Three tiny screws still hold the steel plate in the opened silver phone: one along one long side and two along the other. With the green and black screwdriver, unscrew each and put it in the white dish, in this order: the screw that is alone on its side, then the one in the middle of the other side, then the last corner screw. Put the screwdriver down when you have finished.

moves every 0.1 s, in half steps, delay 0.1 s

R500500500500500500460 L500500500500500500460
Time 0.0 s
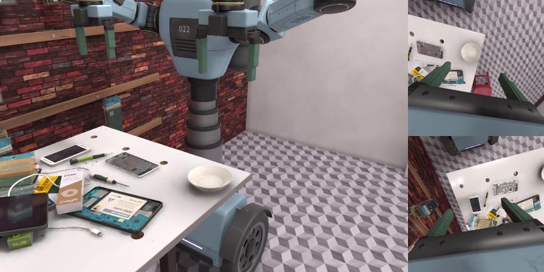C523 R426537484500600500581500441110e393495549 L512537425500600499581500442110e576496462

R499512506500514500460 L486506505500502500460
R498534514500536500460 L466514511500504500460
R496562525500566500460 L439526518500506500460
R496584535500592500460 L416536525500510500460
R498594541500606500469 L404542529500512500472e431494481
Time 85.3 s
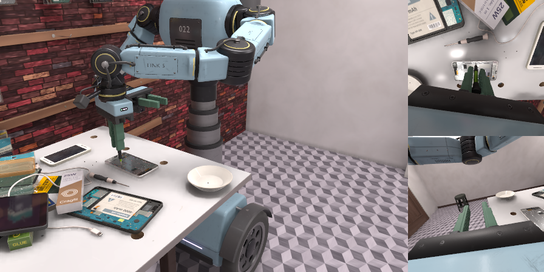C523 R469575494584500446446501416028e398584593 L445587442500600500437500577014e519536457

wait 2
L500502500
L500506500
L500506500500480500500
L503506500500442500500
L503506500500412500500
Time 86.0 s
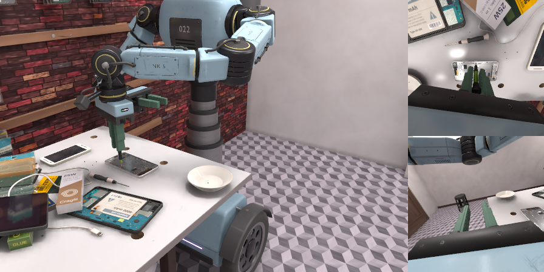C523 R469575494584500446446501416028e398584593 L445588442500600499432500574014e519537457

L503504500500404500500
L503504500502404499500
L503504500502402499500
L501504502500402500500
L502504503500402500500
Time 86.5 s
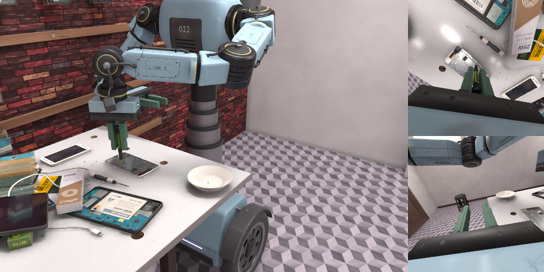C523 R469575494584500446446501416028e398584593 L446588442500600500400500498014e519539457

L502504503500402500500
L502504503502404499500
L501504502502402499500
L500504503502402499500
L500504503500402500500
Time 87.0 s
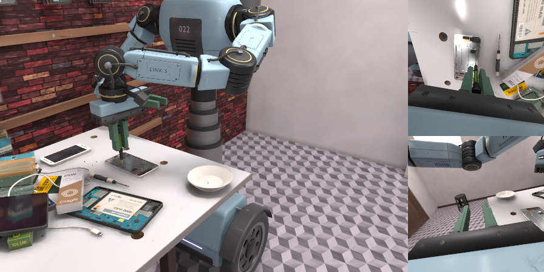C523 R469575494584500446446501416028e398584593 L447588442500600500439500421014e519543458

L500504503500404500500
L500502503500404500500
L500504503500404500500
L498504504500402500500
L498502504502402499500
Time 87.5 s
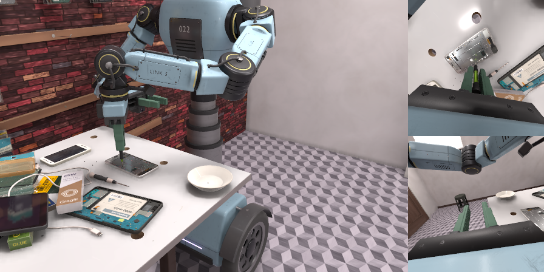C523 R469575494584500446446501416028e398584593 L447588443500600500523500403014e519547460

L497504502502402499500
L498504501500402500500
L498502501500402500500
L497502500500404500500
L497502500500404500500
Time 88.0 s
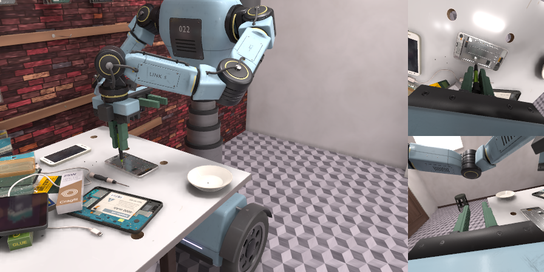C523 R469575494584500446446501416028e398584593 L446588444500600500591501458014e517551462

L497502500500404500500
L497504500500404500500
L498504497500404500500
L498504497500404500500
L498502497500404500500
